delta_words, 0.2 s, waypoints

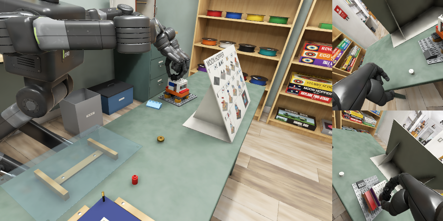R 61 291 870, 1 100 5, 99 0 -16, 24, tips 15 27 124, 24 65 125, 7 66 125, -10 43 56, -22 42 50. L 118 352 1126, 0 100 0, -97 0 24, 17, tips 15 -25 124, 15 -69 125, 6 -44 74, -10 -40 66, -21 -39 60. Base. Camera 1173, 4 49 87, 100 -8 0

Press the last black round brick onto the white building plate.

R down 1 away 1 close 15t503524492i497487496m500491497r500499500l501499501 L right 0 open 1t500500500i500500500m500500500r500500500l500500499
